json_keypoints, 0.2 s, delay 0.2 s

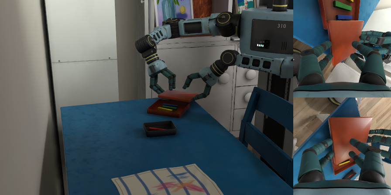R 425 -356 53, -2 50 -86, -18 85 50, 39, tips 18 -30 131, 19 25 130, -19 26 130, -19 -30 131. L 405 -244 57, 18 -68 -71, 6 -71 70, 47, tips 19 31 131, 19 -33 131, -19 -33 132, -19 30 131. Camera 1789 467 570, -78 -53 -33, -56 83 -2
{"right": {"points": [426.8, -416.1, 156.4, 430.5, -381.1, 37.9, 419.5, -330.6, 67.4], "thumb": [18.5, -30.3, 130.6], "index": [18.6, 25.4, 130.4], "middle": [-18.6, 25.5, 130.1], "ring": [-18.6, -29.8, 130.6]}, "left": {"points": [383.4, -161.5, 142.0, 406.7, -267.5, 80.7, 402.4, -219.7, 33.4], "thumb": [18.6, 30.6, 131.3], "index": [18.6, -33.1, 131.0], "middle": [-18.6, -33.3, 131.6], "ring": [-18.6, 30.2, 131.1]}}

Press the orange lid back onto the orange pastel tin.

{"right": {"points": [531.4, -390.1, 166.9, 521.0, -354.0, 50.7, 515.4, -315.0, 72.0], "thumb": [18.5, -22.8, 129.5], "index": [18.6, 18.1, 129.2], "middle": [-18.6, 18.2, 128.9], "ring": [-18.6, -20.8, 129.6]}, "left": {"points": [489.1, -137.5, 145.5, 503.8, -242.5, 83.4, 496.5, -207.3, 44.6], "thumb": [18.6, 30.8, 131.3], "index": [18.6, -28.3, 131.0], "middle": [-18.6, -28.4, 130.6], "ring": [-18.6, 30.6, 131.2]}}
